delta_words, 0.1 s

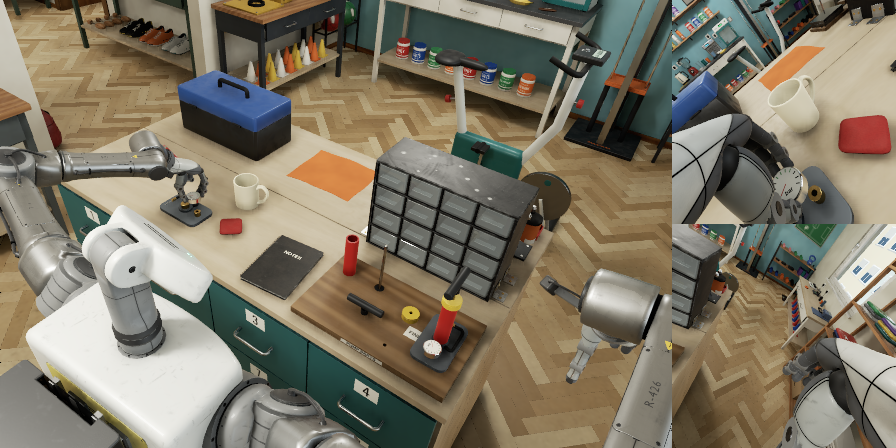R 454 663 496, -1 100 0, 81 1 59, 104, tips 9 -10 133, 25 112 135, 7 113 135, -11 113 131. L -386 945 1245, 0 100 0, -68 0 -74, 34, tips 14 -26 134, 25 -76 136, 6 -76 135, -11 -46 60. Base. Camera 1026, 4 64 77, 100 -6 0

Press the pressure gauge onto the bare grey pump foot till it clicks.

R right 0 tipaway 0 L right 8 down 14 near 10 tipaway 0 close 15t503453479i497527490m500523491r500501501 B500500500
